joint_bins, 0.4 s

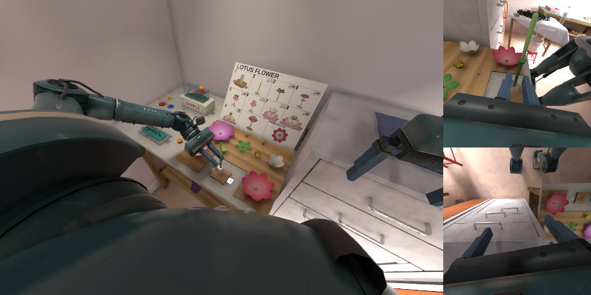R joints 133 40 -114 120 -59 80 -121, 356 -138 302, 0 0 -100, -20 98 0, 110. L joints 68 74 -103 98 -22 59 -116, 355 233 92, -9 -91 -40, -99 11 -1, 22. Torso joints 397. Base. Head 34 49. Camera 94 43 536, 55 36 -76, 55 -83 0

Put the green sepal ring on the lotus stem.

128 128 128 128 128 128 128 255 153 123 132 124 78 147 145 51 128 128 128 128 128 128
